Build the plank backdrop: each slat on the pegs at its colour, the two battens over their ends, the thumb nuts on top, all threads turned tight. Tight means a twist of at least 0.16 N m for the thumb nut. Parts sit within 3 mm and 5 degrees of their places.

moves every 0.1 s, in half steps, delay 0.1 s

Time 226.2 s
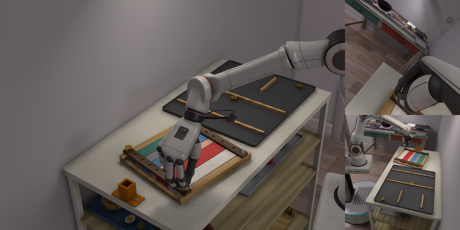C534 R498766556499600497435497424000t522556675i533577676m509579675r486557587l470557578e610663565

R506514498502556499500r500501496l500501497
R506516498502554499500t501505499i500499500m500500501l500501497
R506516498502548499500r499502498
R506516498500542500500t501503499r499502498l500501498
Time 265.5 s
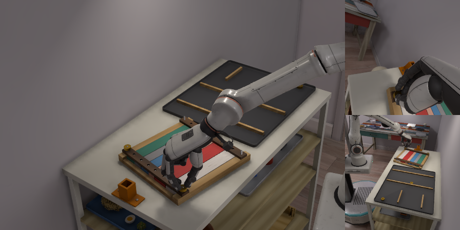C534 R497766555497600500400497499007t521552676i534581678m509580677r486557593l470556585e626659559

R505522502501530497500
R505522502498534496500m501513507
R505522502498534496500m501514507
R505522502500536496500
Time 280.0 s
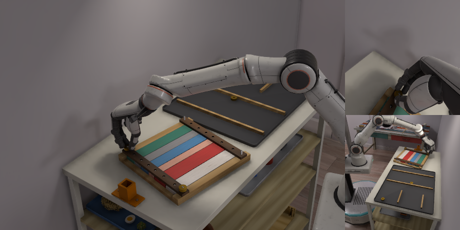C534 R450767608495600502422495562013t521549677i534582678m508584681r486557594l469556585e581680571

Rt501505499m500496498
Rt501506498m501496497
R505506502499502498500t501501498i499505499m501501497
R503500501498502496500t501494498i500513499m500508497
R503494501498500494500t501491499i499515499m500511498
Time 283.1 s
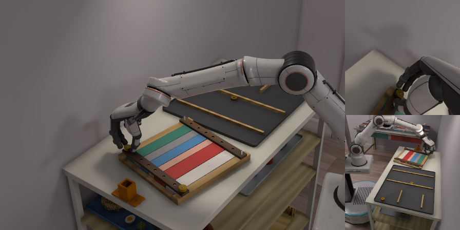C534 R450769608498600502422497563027t522542677i534589678m509590678r486557594l469556585e580681570

Ri500495500m500495500
Ri500494500m500495500
Rt500503499i499498499m500499499
Rt501516496i498493497m499494497r500500497l501500497
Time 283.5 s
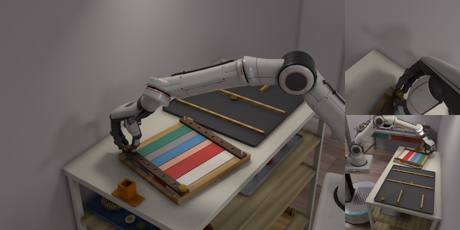C534 R450769608497600503422496562024t521540676i534585679m509586678r486557594l469556585e580681570

Rt503529491i497487494m499488494r500500496l501500496
Rt504534487i497482493m499483492r500500496l501501496
Rr500500496l501501496
Ri497481493m499482492r500500496
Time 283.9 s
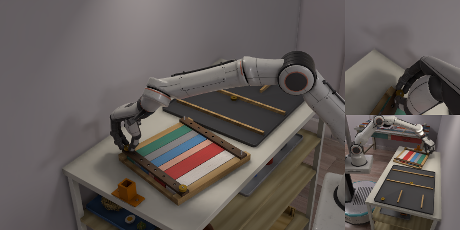C534 R450769608498600503422496562014t521548674i534583677m509584677r486557590l470556581e580681570

Rt504531488r500501496l500501497
Ri496483494r500501496l500501497
Rr500501496l500501497
hold
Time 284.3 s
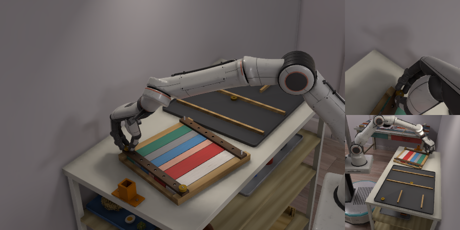C534 R450769608497600503422496562012t521549675i534581677m508584677r486558585l470558577e580681570

Rr499501497l500501497
hold
Rr499502498l500501498
hold
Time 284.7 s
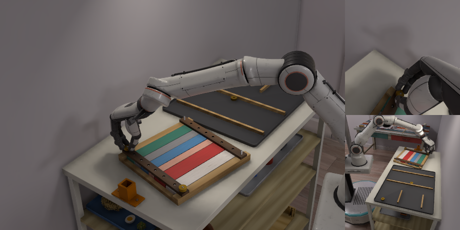C534 R450769608497600502422496562012t521549675i534581677m508584677r486559581l469559573e580681570

hold
Rr500502499
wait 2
R503498501500504500500
R503500501500510500500
R503500501500520500500
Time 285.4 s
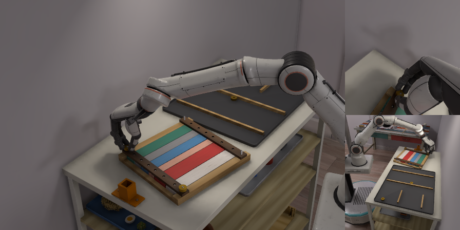C534 R450769608497600502423496564012t521549675i534581677m508584677r486561579l469559572e580681570

R503498503502528499500
R503500503502534499500t507534487i496482493m500479490
R505500502500536500500
R504500500500530500500
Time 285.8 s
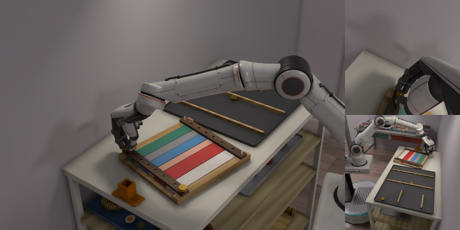C534 R449768608497600503439496579010t520550675i533578677m509584678r486561579l469559572e577683568

R504508500502522499500t503525490i497488495m498482492
R504508500501514497500t504526489i497488495m498481491
hold
R504508500499502498500
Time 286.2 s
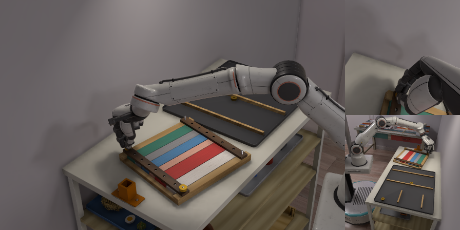C534 R449767608498600504450496587001t520557673i533574676m509584678r486561579l469559572e574686567

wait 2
Rt505522491i498491496m499483492r500500501l500500501
Rt503507497i500502499m499493496r500499502l501499502
Rt502489502i501514501m499505499r500498507l501498506
Rt501483504i502515502m500509500r500497508l501497506
Rt501480504i501518503m500510501
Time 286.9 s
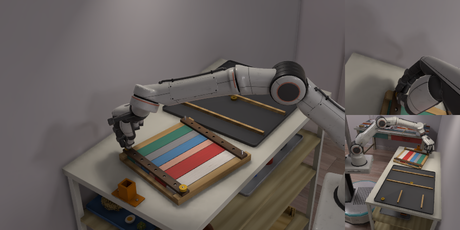C534 R450768608498600504451496587003t520557673i533578675m509584677r486560583l469558575e573687567

Rt501478505i500508502r500500503l500500502
Rt501486502i499503500m500501500r500500503l500500502
Rt500497501i500499500r500500503l500500502
Rt500501500r500500503l501500502
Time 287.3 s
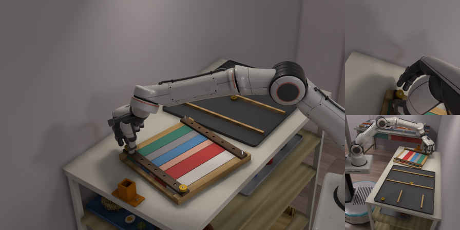C534 R450769608499600503451496587037t522536677i534594678m509594678r486558589l469557580e573687567

R502500499t499503500r500500503l501500502
Rt500503500r500499502l501500502
Rt500504500
Rt500504499l500499502
R501496502t500504499
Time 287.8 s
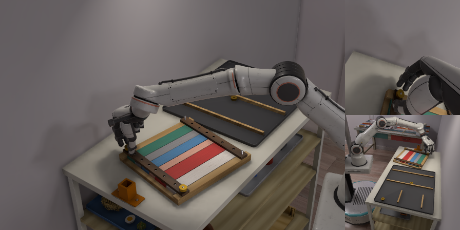C534 R450769608499600503451496587034t521538677i534593678m509593678r486557594l470556583e573687567

R503490503497500499500
R503484503t500501500
R503480503497500499500t500499500
R503484503497492499500
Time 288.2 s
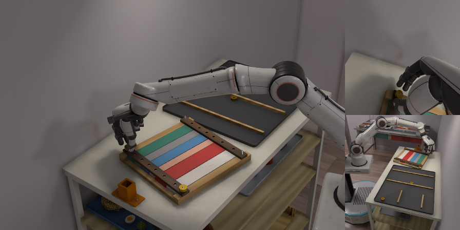C534 R450767608499600502451498587031t522541676i534593678m509593678r486557594l469555585e573687567

R503492503497478499500
R503498503500476500500
R503498503500486500500
hold
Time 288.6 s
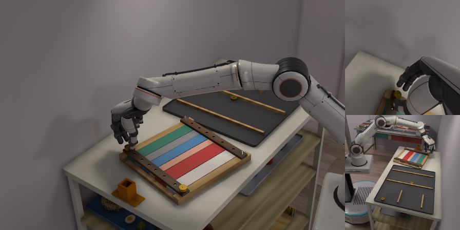C534 R450766609500600501440499580032t521540676i534593678m509593677r486557594l469555585e576685568

hold
hold
R504506498502500504500
R503514497505500507500
R503514497
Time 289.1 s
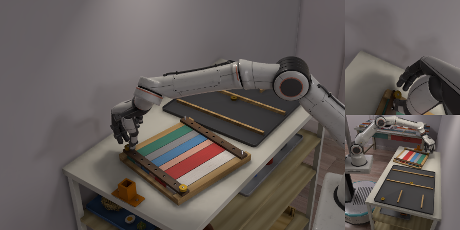C534 R450766609500600501439499579032t521540676i534593678m509593678r486557594l469555585e576684568

R502510499
R503504501
R503502501
hold
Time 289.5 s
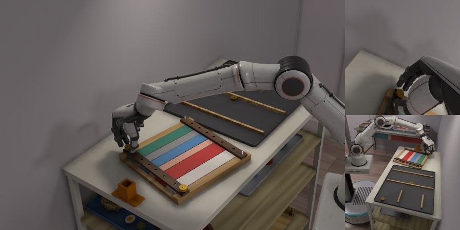C534 R450769608498600503439496579032t521540676i534593678m509593677r486557594l469555585e577683568

hold
Rt500504500i500494500m500496500
hold
Rt500505500i500494500m500496500
Rt500504500i500494500m500496500
